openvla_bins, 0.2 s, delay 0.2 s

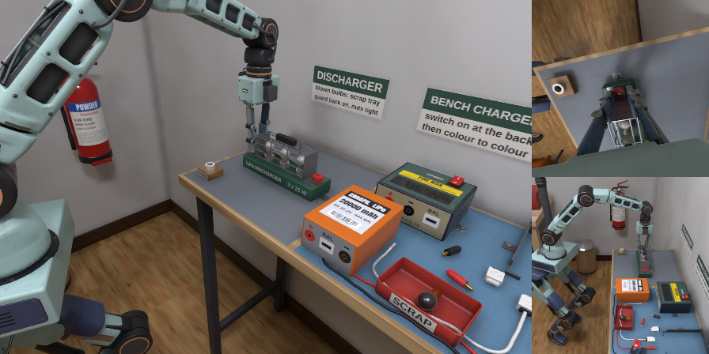R -23 -93 883, -3 88 47, 68 -33 66, 28. Base. Camera 417, 3 -87 -49

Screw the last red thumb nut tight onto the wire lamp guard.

128 128 128 128 125 127 28 128 128 128
